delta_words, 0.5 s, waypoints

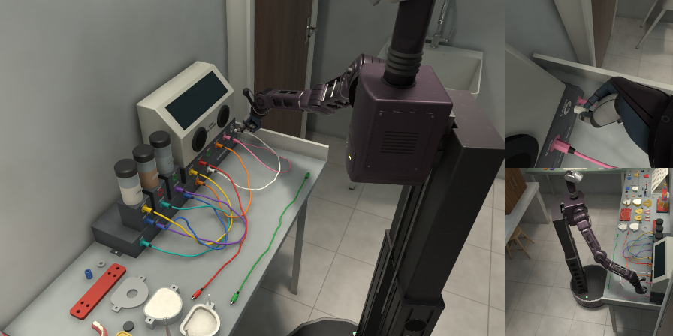R -43 904 1391, -72 68 -17, 37 57 73, 1, tips 13 30 104, 13 50 105, 6 37 53, -9 36 47, -19 35 43. Base. Camera 1012, 0 62 79, 100 0 0

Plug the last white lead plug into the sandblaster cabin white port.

R left 10 up 1 tipaway 0 close 1t505528486i506472485m500500500r500500500l500500500 B500500500
